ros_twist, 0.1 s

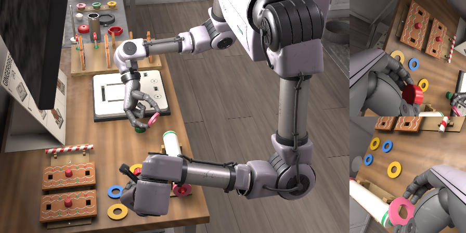R 258 -203 958, -66 65 -38, 69 32 -65, 46, tips 15 16 124, 23 78 125, 5 77 125, -12 42 57, -28 40 52. L 347 132 1034, -36 -91 -21, -57 4 82, 31, tips 15 -24 124, 23 -70 125, 5 -70 125, -12 -43 56, -28 -40 50. Base. Camera 459 1032 1926, -17 -77 -61, -98 22 0

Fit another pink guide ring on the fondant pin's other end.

right_twist: {linear: {x: -0.059, y: -0.037, z: 0.022}, angular: {x: -0.06, y: 1.45, z: -0.95}}
right_gripper: {position: 0.031}
right_thumb: {thumb_x: 0.000, thumb_y: 0.000, thumb_z: 0.000}
right_index: {index_x: 0.000, index_y: 0.000, index_z: 0.000}
right_middle: {middle_x: 0.000, middle_y: 0.000, middle_z: 0.000}
right_ring: {ring_x: 0.000, ring_y: 0.000, ring_z: 0.000}
right_little: {little_x: 0.000, little_y: 0.000, little_z: 0.000}
left_twist: {linear: {x: 0.000, y: 0.000, z: 0.000}, angular: {x: 0.00, y: 0.00, z: 0.00}}
left_gripper: {position: 0.015}
left_thumb: {thumb_x: 0.000, thumb_y: 0.000, thumb_z: 0.000}
left_index: {index_x: 0.000, index_y: 0.000, index_z: 0.000}
left_middle: {middle_x: 0.000, middle_y: 0.000, middle_z: 0.000}
left_ring: {ring_x: 0.000, ring_y: 0.000, ring_z: 0.000}
left_little: {little_x: 0.000, little_y: 0.000, little_z: 0.000}
cmd_vel: {linear: {x: 0.000, y: 0.000}, angular: {z: 0.00}}
